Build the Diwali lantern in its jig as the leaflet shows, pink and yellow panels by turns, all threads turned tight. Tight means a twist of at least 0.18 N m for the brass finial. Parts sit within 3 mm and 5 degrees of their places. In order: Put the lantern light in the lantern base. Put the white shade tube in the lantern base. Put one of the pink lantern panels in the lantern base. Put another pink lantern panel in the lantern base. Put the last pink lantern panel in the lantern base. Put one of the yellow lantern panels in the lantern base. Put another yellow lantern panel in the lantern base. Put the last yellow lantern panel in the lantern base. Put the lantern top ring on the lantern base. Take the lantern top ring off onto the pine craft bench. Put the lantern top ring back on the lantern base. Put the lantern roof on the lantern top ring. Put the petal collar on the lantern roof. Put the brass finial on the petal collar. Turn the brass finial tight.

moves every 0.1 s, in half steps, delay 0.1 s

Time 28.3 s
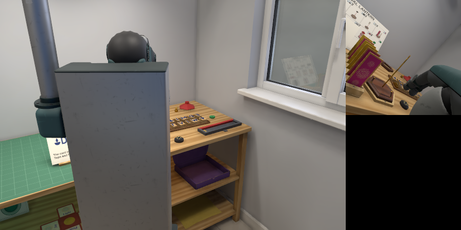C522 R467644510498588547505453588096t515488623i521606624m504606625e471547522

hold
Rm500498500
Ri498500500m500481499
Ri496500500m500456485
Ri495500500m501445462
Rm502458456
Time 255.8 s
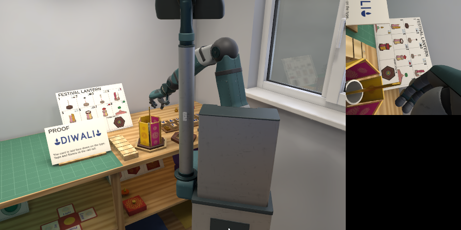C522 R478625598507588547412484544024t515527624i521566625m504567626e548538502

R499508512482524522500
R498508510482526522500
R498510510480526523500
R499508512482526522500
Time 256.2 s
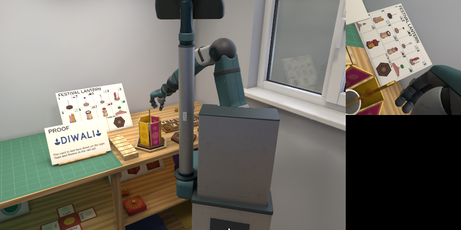C522 R478627600500594534424477561024t515527624i521566625m504567626e546538504

R499508512482526522500
R499508512482526522500
R498510510482526522500
R498510510482526522500
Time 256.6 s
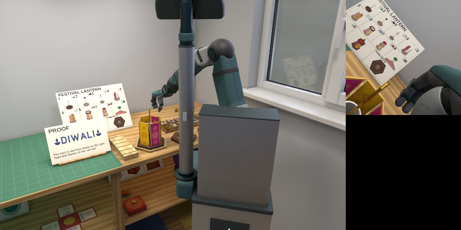C522 R477629602489597523441476577024t515527624i521566625m504567626e545539507

R498510510482526522500
R499510512483526524500
R501510511485526523500
R501510511484526521500
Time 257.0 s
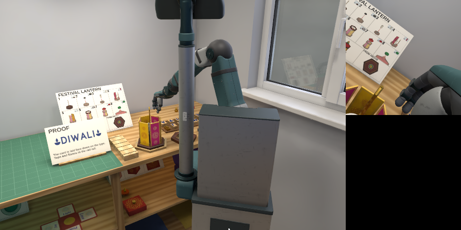C522 R476631603476596514461478589024t515527624i521566625m504567626e544540510

R501510511482526522500
R498510510483526524500
R498510510485526523500
R500510509485526523500
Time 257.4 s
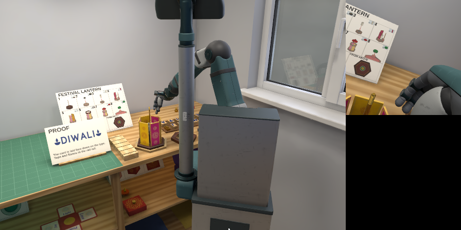C522 R475633605462592508481484597024t515527624i521566625m504567626e543541512

R500510509482526522500
R500512509482526522500
R500512509483526524500
R500512509483526524500
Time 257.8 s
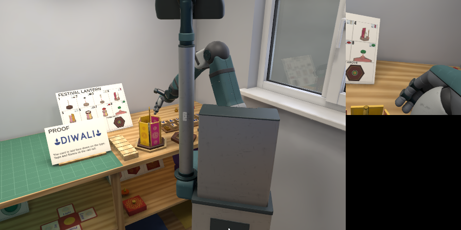C522 R474635607449586505501495600024t515527624i521566625m504567626e542542514

R500512509485526523500
R500512509486524521500
R501514506487520518500
R500520504491516513500
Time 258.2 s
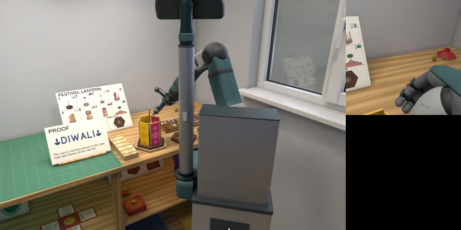C522 R473638609436576507520508598024t515527624i521566625m504567626e541544517

R502528504494510510500
R501536502
R501536502
R500524500
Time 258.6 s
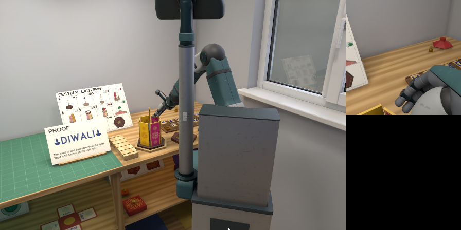C522 R473643609433574507524512596024t515527624i521566625m504567626e539545519

hold
hold
hold
Rt500505500i500495500m500494499
hold
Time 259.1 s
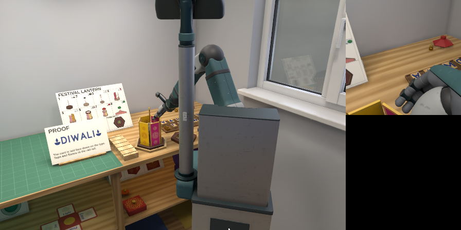C522 R473645609433574508524512596024t515527624i521566625m504567626e538546521

Rt500505500i500495500m500494500
Rt500502500i500499500m500499500
Rt500506499i500496499m500498500
Rt500502500i500498500m500499500
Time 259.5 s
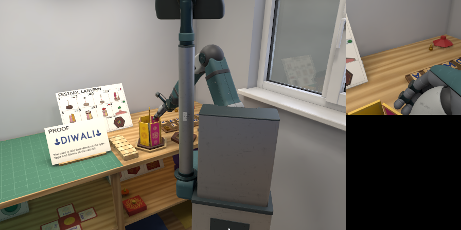C522 R473645609433574508524512596013t515533624i521561625m504561625e538546521

Rt500505498i500496499m500498499
Rt500498500i500501500m500501500
Rm500501500
Ri500502501
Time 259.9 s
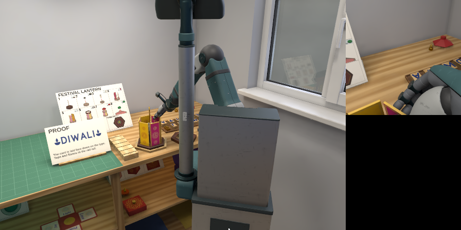C522 R473645609433574508524512596008t515536623i521559625m504560625e538546521

Rt500499501
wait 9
Rt500493500i500506500m500506500
hold
hold
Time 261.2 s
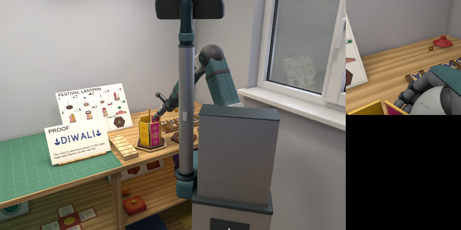C522 R473645609433574508524512596017t515531625i521563626m504563625e538546521

Rt500498500
hold
hold
hold
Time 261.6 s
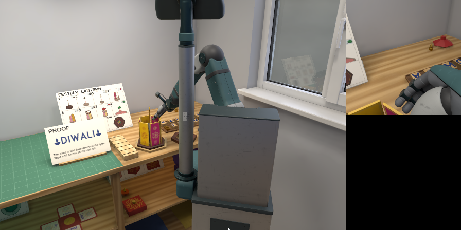C522 R473645609433574508524512596024t515527625i521566626m504566625e538546521

hold
R500484500
R500466500
R500452500
R502448499
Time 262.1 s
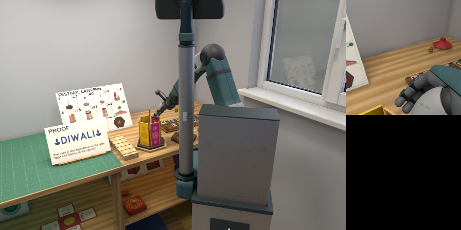C522 R473641609433574507524512596024t515527625i521566626m504566625e539545519

R500452500
R500462500
R500480500
hold
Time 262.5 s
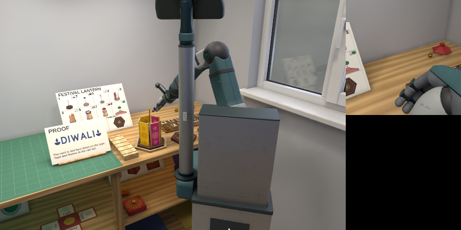C522 R473632609433574508524512596024t515527625i521566626m504566625e542543515

hold
hold
R500520500
R498540501
R498550501
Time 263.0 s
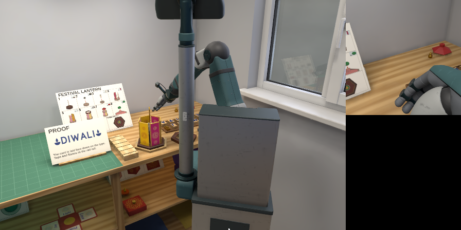C522 R473633609433574508524512596024t515527625i521566626m504566625e542543515

R500544500
R502538499
R502536499
R500522500
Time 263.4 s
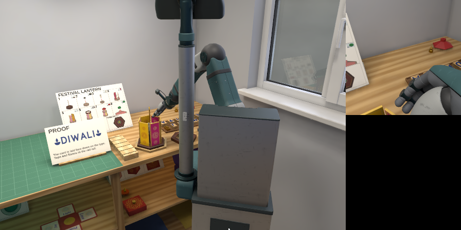C522 R473642609433574507524512596024t515527625i521566626m504566625e539545519

R500508500
hold
hold
Rt500506500i500494500m500496500
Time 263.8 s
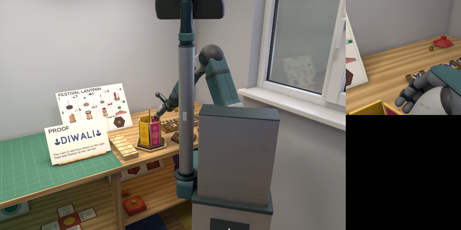C522 R473645609433574507524512596024t515527625i521566626m504566625e538546521

hold
Rm500496501
Rt500502499m500499500
Rt500506498i500495498m500498499
Rt500501500i500499500m500498500
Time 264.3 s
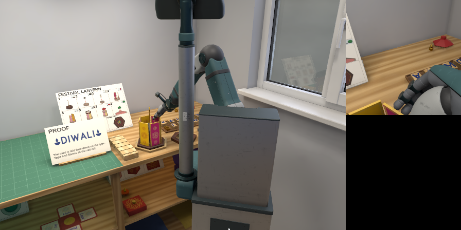C522 R473645609433574507524512596013t515533624i521560626m504562626e538546521

Ri500501500
Rt500498501
Ri500501500
hold
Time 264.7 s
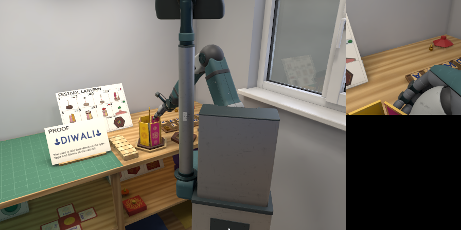C522 R473645609433574507524512596011t515534624i521560625m504560626e538546521

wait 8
Rt500493500i500506500m500506500
hold
hold
Rt500498500
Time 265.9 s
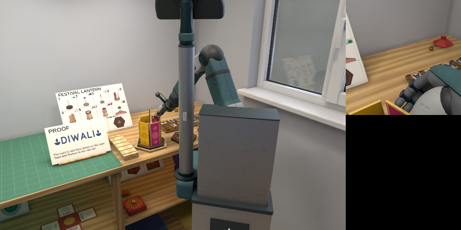C522 R473645609433574507524512596022t515528624i521565625m504565626e538546521

Ri500501500
hold
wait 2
R500484500
R500468500
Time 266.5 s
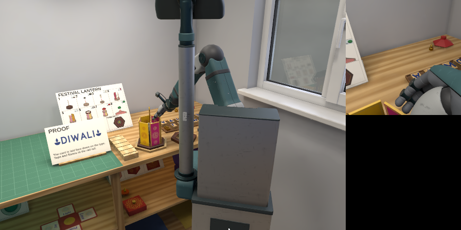C522 R473645609433574507524512596024t515527624i521566625m504566626e539546520

R502452499
R502448499
R500452500
R500464500
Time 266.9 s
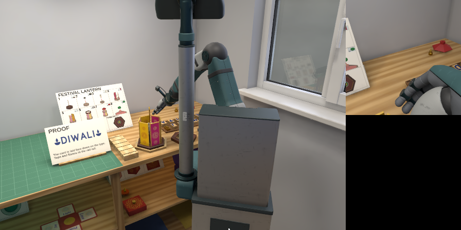C522 R473635609433574508524512596024t515527624i521566625m504566626e542543516

R500480500
hold
hold
hold
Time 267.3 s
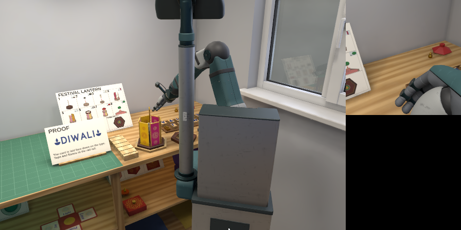C522 R473632609433574507524512596024t515527624i521566625m504566626e542542514

R515506499501496493500t500493500i500507500m500507500
R535512498505492487500
R555518495507488479500
R567524491507486474500
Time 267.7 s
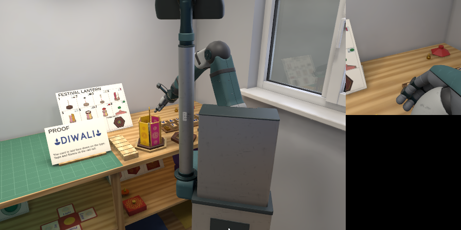C522 R480635608439579507520507598036t515521624i521573625m504573626e544542514

R575526490507484470500
R576528487507482470500
R575528485506480468500
R574528483506480468500
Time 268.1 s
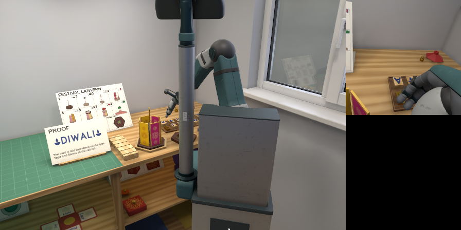C522 R495641605457590504508499600037t515521624i521573625m504573626e548540511

R573530480505480469500
R572530478505480469500
R571532476503478470500
R568538475503478470500
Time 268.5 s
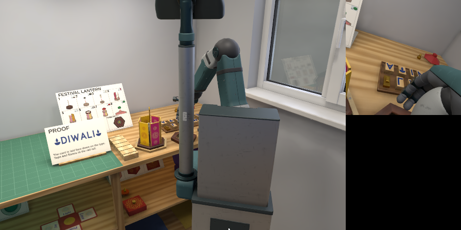C522 R508646601474597502495496600038t515521624i521573625m504573626e551539510

R556556479501482475500
R541570484500486482500
R524570490499492489500
R512554496
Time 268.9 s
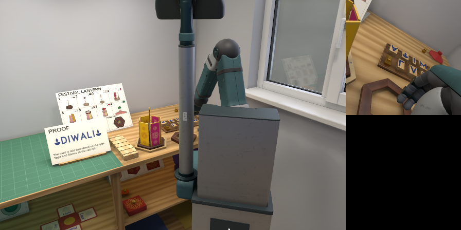C522 R519658597489599501482497598038t515521624i521573625m504573626e551540512

R504528500
R502510499
hold
hold
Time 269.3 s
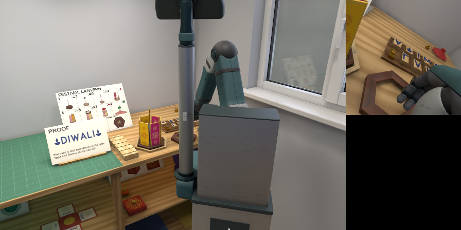C522 R520664596490600501482498598038t515521624i521573625m504573626e550542517

R493514508
R486530516501500502500
R484540517
R487540513503498501500
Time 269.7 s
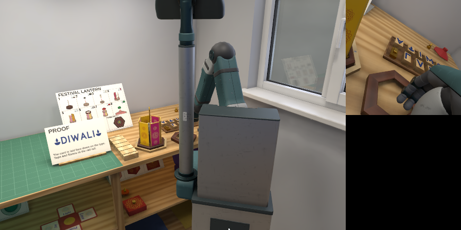C522 R518668598489599501482497598038t515521624i521573625m504573626e549544521

R492536506
R496536502
R500534500
R500530500
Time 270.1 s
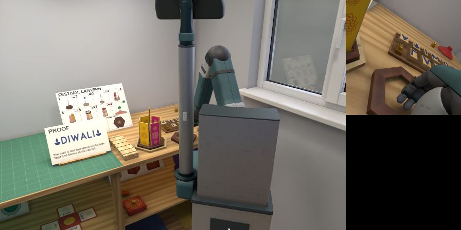C522 R516675600489599501481497598038t515521624i521573625m504573626e546548528

R500518500
hold
hold
hold
Rt500506500i500495500m500494500
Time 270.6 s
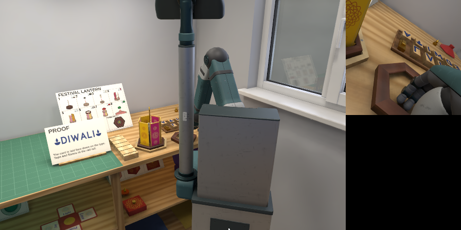C522 R516678600489599502481496598038t515521624i521573625m504573626e545550531

hold
Ri500495500m500494500
Rt500505500i500495500m500494500
Rt500504500i500495500m500494500
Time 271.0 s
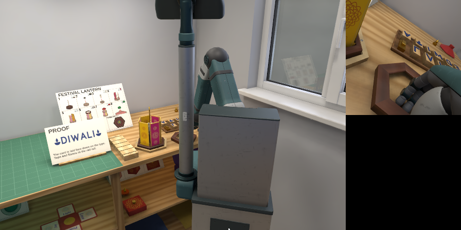C522 R516678600489599502481496598026t515526624i521568625m504567626e545550531

Rt500504500i500495500m500494500
Rt500499500i500495500m500499499
Rt500503499i500499500m500498499
Rt501507498i500498499m500497498
Rt501512497i499496498m500496498
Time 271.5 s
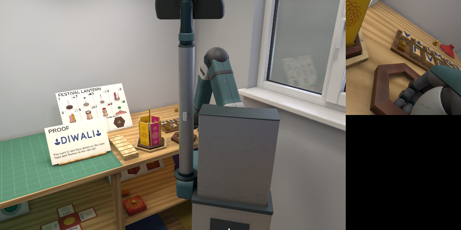C522 R516678600489599502481496598022t515527625i521563626m504563626e545550531

Rt501512497i499494498m500495498
hold
hold
R500478500
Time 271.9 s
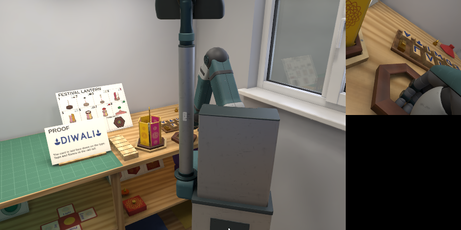C522 R516678600489599502481496598019t515529624i521564625m504563625e545550531

R500452500
R502422499
R502406499
R500394500
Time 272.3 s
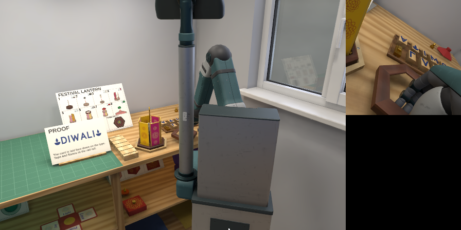C522 R516670600489599502481496598019t515529624i521564625m504563625e547546524

R500392500
R500390500
R500388500
R497388499
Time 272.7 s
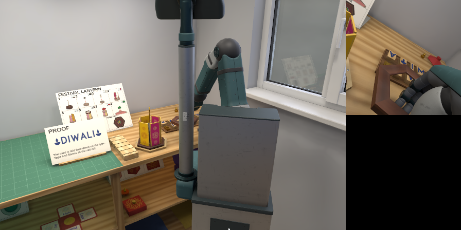C522 R517645600489599502481496598019t515529624i521564625m504563625e554538505

R492392497
R473402491498494501500
R452414479500488500500t499510498
R428438467500482500500
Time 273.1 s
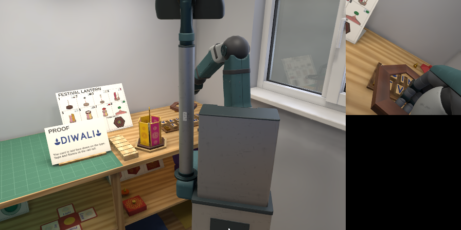C522 R514626599489599501480497598019t515529624i521564625m504563625e556536496

R412462454500478500500
R404482447500474500500
R404490441500474500500
R406494437500474500500
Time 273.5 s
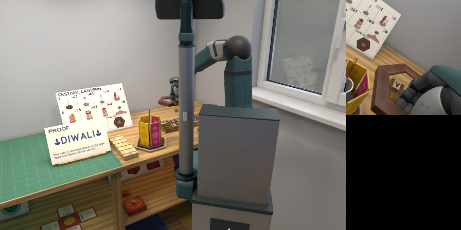C522 R499617591489599500465496594019t514529624i521563625m504563625e557535492

R415494437498478501500
R431496447498482501500
R451498460501486502500
R471500477501492502500
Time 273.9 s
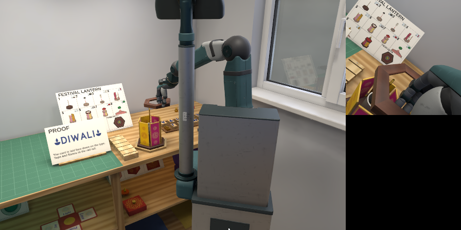C522 R483615580490599498451497587019t514529624i521563625m504563625e556535491

hold
R496500496
hold
hold
